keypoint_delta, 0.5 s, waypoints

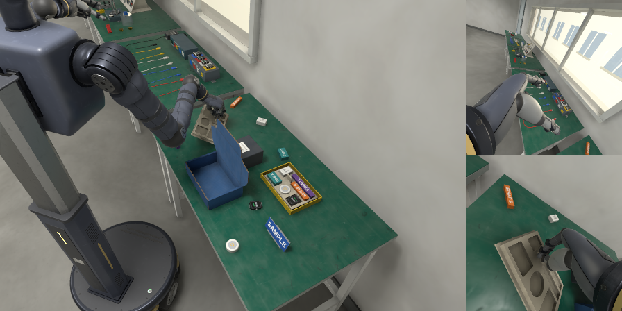R -82 872 1178, -2 100 -1, 96 2 28, 0, tips 13 50 120, 23 47 123, 6 62 126, -10 43 56, -22 42 51. L -531 434 1279, 75 50 42, 43 11 -90, 96, tips 15 12 123, 23 -106 124, 6 -106 125, -10 -40 67, -21 -39 60. Base. Camera 1753, 0 69 72, 100 -1 0

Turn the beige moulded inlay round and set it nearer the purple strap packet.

R449511510552500495541494512t503509496i499497499m499488494r500500499l501499500 L500500500t500500500i499500500m500500500r500500500l500500500 B500500500
